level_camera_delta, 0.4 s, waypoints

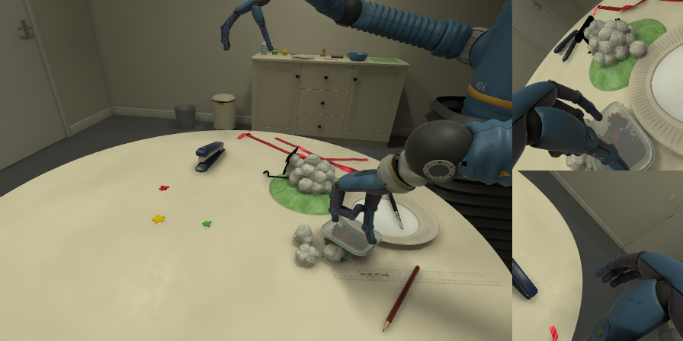R -22 94 968, 0 100 0, -99 0 16, 116, tips 15 -27 139, 23 111 142, 6 111 142, -11 111 137. L 204 377 458, -1 100 1, 66 2 -75, 44, tips 15 0 143, 15 -83 142, 7 -35 80, -9 -31 70. Camera 433, 1 48 88, 100 -2 0

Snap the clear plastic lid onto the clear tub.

R499501499500500500500 L493472501499499498484t500488501i500512500m500500500r500500500
